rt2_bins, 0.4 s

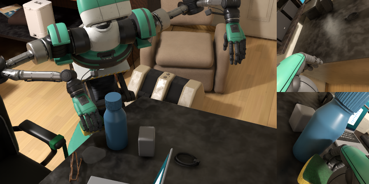R 516 -168 67, 12 7 -99, 96 23 14, 42, tips 17 18 125, 21 82 125, 4 69 127, -13 70 122, -28 71 109. L 470 470 216, -1 0 -100, -96 27 1, 96, tips 16 12 123, 21 -106 124, 4 -106 125, -13 -106 122, -28 -104 103. Camera 1552 -342 979, -76 27 -59, 36 93 -3

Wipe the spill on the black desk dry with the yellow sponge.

0 128 128 128 128 128 128 183 128 128 128 128 128 128 128 128 128 128 128 128 128 128 128 128 128 128 128 128 128 0 128 128 128 128 128 128 128 128 128 128 128 128 128 128 128
